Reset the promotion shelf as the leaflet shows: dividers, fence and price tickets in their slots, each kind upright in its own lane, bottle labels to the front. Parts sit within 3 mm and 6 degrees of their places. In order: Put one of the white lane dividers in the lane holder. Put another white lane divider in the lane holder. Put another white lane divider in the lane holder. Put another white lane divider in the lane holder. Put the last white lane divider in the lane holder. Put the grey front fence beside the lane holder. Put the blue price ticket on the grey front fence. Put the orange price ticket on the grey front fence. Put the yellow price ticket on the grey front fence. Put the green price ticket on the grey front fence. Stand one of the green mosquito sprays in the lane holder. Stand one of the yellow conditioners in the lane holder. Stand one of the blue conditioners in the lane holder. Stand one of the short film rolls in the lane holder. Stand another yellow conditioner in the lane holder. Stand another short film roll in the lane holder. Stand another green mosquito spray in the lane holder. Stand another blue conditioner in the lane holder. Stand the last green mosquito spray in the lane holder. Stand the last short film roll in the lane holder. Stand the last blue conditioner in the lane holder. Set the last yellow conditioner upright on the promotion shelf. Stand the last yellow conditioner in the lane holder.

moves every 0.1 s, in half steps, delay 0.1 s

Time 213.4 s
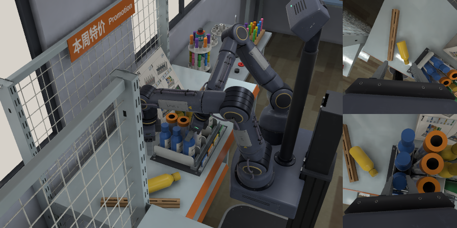C540 R506787553462592507518500598035e558700614 L470757506500600500495500600065e542684477

hold
hold
hold
R513472499 L507504503500498500509
R526446500 L512512507501496503500
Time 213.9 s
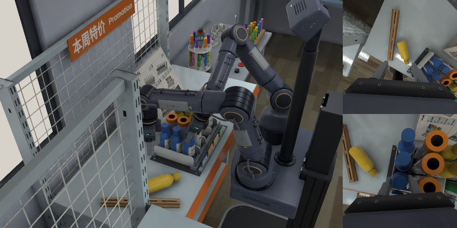C540 R506787553463592507518500598046e557700613 L470757506500600500495500600065e542684477

R540430514501500498500 L521534511503490508500
R548426535500500496500 L524560514506484511500
R556430562498500495500e590470555 L528584516510478517500
R560442586497500492500 L529600519510472522500
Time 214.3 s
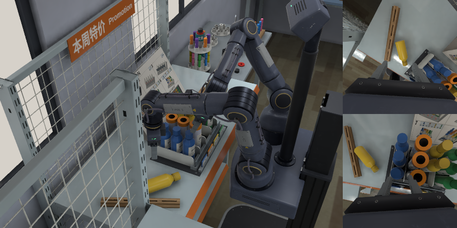C540 R514773556464593507518500598046e569693618 L473765508496600502487497599074e544683476

R561454599498500488500 L531606519509470525500
R558462604498500488500 L532606518506470526500
R555470603500500489500 L531598515505472524500
R550476594499500491500 L524582514505478519500
